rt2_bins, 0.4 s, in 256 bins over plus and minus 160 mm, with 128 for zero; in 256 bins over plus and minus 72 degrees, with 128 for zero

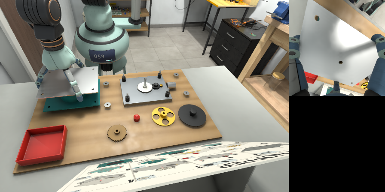R 443 -92 73, 0 0 -100, -6 100 0, 142, tips 0 -91 140, 83 46 137, -83 46 138. Base. Camera 915 94 470, -69 14 -71, 15 99 5

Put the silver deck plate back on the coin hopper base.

0 128 127 128 128 128 128 0 128 133 129 119 125 130 136 125 130 128 128 128
